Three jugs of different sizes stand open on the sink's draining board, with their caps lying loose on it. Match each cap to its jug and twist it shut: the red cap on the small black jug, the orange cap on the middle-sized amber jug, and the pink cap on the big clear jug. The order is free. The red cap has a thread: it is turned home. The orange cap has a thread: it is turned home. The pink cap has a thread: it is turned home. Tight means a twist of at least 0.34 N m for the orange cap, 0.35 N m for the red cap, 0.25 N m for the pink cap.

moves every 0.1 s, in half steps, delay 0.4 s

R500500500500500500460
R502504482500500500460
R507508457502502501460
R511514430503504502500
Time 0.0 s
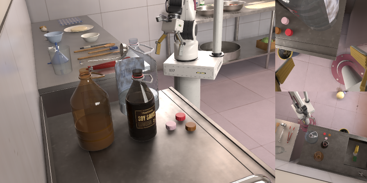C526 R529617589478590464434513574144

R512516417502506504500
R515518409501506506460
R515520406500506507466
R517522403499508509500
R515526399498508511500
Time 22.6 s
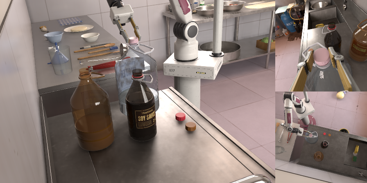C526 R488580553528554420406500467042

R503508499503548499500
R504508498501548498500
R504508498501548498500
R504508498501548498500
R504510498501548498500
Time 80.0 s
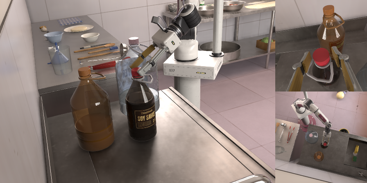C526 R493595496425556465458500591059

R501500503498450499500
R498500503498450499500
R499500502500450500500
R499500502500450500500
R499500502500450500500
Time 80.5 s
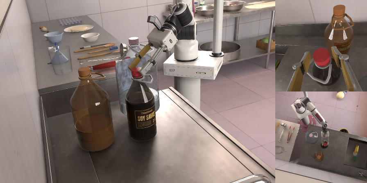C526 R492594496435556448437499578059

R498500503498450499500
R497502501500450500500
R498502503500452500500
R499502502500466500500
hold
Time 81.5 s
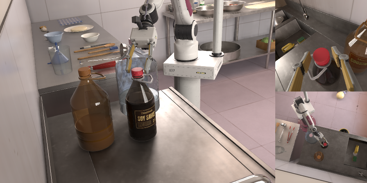C526 R492595496478555420404500526059

hold
hold
hold
hold
R500500500500502500500
R500504500501516498500
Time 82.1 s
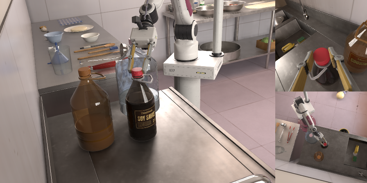C526 R492595496478555420404500527042

R501506498501532498500
R501506498501544498500
R501508498501550498500
R501508498501550498500
R501508498501550498500
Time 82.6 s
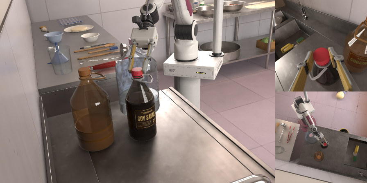C526 R492595496474555421405500531042

R501508498501550498500
R501508498501550498500
R499508497500552500500
R499506497500552500500
R499506497501552498500
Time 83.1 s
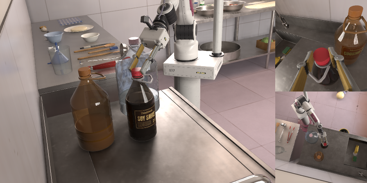C526 R492595496449555434421500561042

R499506497501548498500
R500504500500534500500
R500500500500518500517
hold
hold
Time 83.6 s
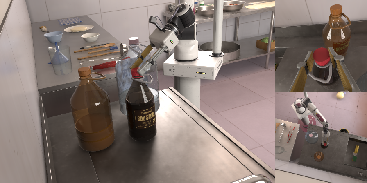C526 R493595495429556457448500586042

hold
hold
hold
hold
hold
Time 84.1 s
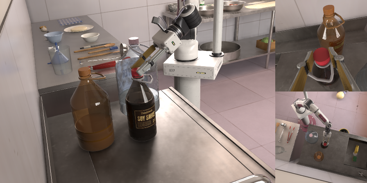C526 R493595495424556465458500591044

R500500500500484500500
R499500502500468500500
R498498503500454500500
R498500503500450500500
R499500502500450500500
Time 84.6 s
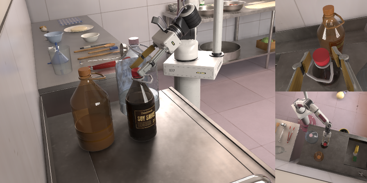C526 R493595495425556465458500591059

R498500503500450500500
R498500503500450500500
R498500503498450499500
R499502502498450499500
R499500502500450500500
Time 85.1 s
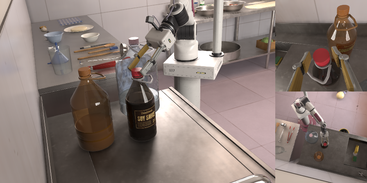C526 R492595496439555443432500573059

R499502502500450500500
R498500503501454498500
R498500503501466498500
hold
R500500500500494500500
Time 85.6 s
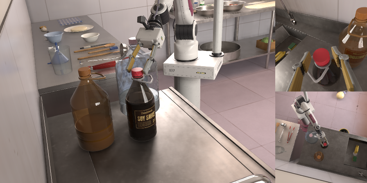C526 R492595496463555425410500544059

R501500498498500499470
hold
R500500500500500500500
hold
R500500500
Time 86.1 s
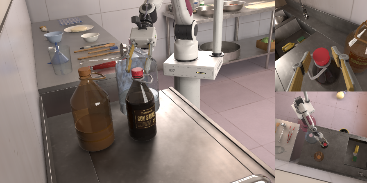C526 R492595496478556420404500526059

hold
R500500500500504500500
R500504500500516500500
R501508498500532500500
R501508498500544500500
R501508498500550500500
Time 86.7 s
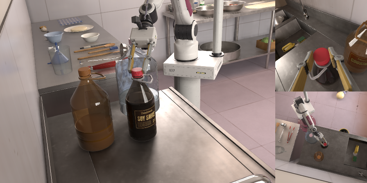C526 R492595496478555420404500526042

R501508498501550498500
R499508497501550498500
R499508497501550498500
R499508497501550498500
R501510498501550498500
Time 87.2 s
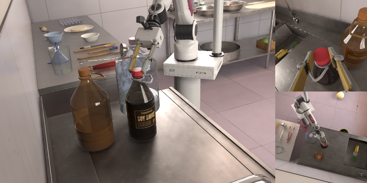C526 R492595496461555426411500546042

R501512498501552498500
R501514498500552500500
R499516497501548498500
R498508499501534498500
R497502501501518498517
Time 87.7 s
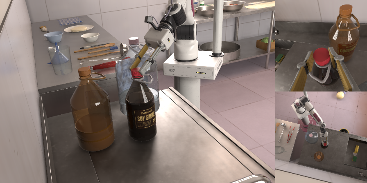C526 R492595496438555444433500574042

R497500501
hold
hold
hold
hold
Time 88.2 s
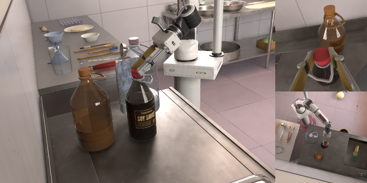C526 R493595495425555465458500591042

hold
hold
R500500500500484500500
R499500502500468500500
R498498503500456500500
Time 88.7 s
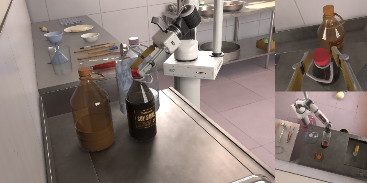C526 R493595495425556465458500591059

R498500503500452500500
R501500503500450500500
R498500503500450500500
R499500502500450500500
R499500502500450500500
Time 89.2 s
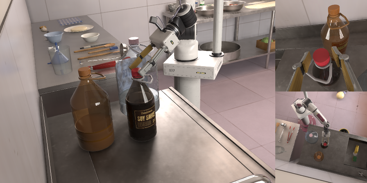C526 R492595495430556455446500584059

R499502502500450500500
R498500503498450499500
R498502503498450499500
R498500503500452500500
R499500502500466500500
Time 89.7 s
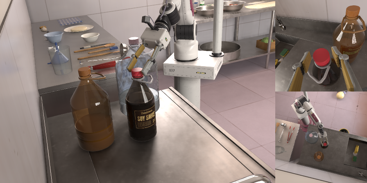C526 R492595496450555433420499560059

hold
hold
R500500500501498498470
hold
R500500500500500500500
